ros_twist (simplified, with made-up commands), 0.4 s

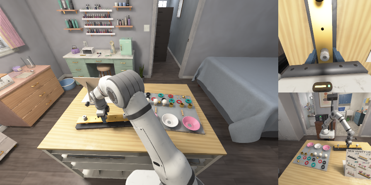R 476 418 884, 0 -1 -100, 100 10 -1, 53. Base. Camera 9 153 1514, 78 2 -63, 3 -100 0

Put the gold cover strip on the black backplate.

twist: {linear: {x: 0.000, y: 0.002, z: -0.071}, angular: {x: 0.00, y: 0.00, z: 0.00}}
gripper: {position: 0.042}
cmd_vel: {linear: {x: 0.000, y: 0.000}, angular: {z: 0.000}}
